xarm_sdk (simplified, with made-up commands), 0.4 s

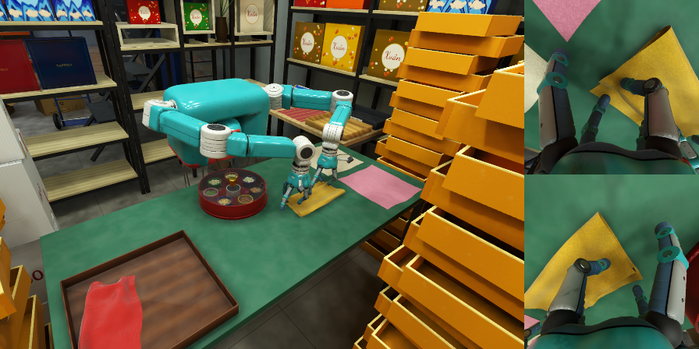R 504 57 26, 1 0 -100, -100 -10 -1, 57, tips 0 -12 123, 76 0 121, 0 59 123, -75 0 122. L 460 253 22, 0 0 -100, 100 7 0, 23, tips 0 25 123, 75 0 122, 0 -12 124, -83 0 119. Base. Camera 1097 -560 648, -68 52 -52, 59 81 4
right.set_servo_cartesian([504.3, 57.1, 26.1, -179.5, -0.2, -84.3])
right.set_gripper_position(387)
right.move_thumb(0.0, -11.7, 122.9)
right.move_index(75.8, 0.0, 121.5)
right.move_middle(0.0, 59.2, 123.1)
right.move_ring(-75.1, 0.0, 121.6)
left.set_servo_cartesian([459.8, 253.4, 21.7, -179.8, -0.3, 93.8])
left.set_gripper_position(158)
left.move_thumb(0.0, 24.9, 123.0)
left.move_index(75.1, 0.0, 122.2)
left.move_middle(0.0, -12.0, 124.2)
left.move_ring(-83.5, 0.0, 118.5)
base.move(0.0, 0.0, 0.0)

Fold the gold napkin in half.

right.set_servo_cartesian([506.4, 59.1, 49.0, -179.6, -0.2, -76.5])
right.set_gripper_position(386)
right.move_index(75.5, 0.0, 121.6)
right.move_middle(0.0, 59.8, 122.6)
right.move_ring(-75.9, 0.0, 121.6)
left.set_servo_cartesian([456.4, 263.1, 47.0, -179.7, -0.3, 96.1])
left.set_gripper_position(228)
left.move_thumb(0.0, 24.4, 122.7)
left.move_index(75.6, 0.0, 121.8)
left.move_middle(0.0, -22.9, 123.2)
left.move_ring(-84.5, 0.0, 118.2)
base.move(0.2, 0.0, 0.0)
